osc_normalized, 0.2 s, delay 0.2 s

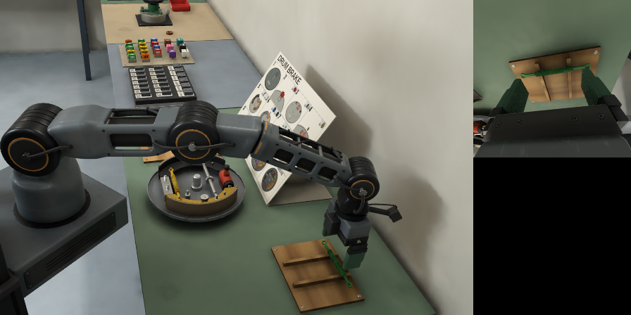R 395 -545 67, 0 1 -100, -63 -77 0, 94. Base. Camera -394 -749 807, 70 44 -56, 57 -82 7

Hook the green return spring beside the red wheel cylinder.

[0.000, 0.000, 0.000, 0.000, 0.000, 0.000, -1.00, 0.000, 0.000, 0.000]
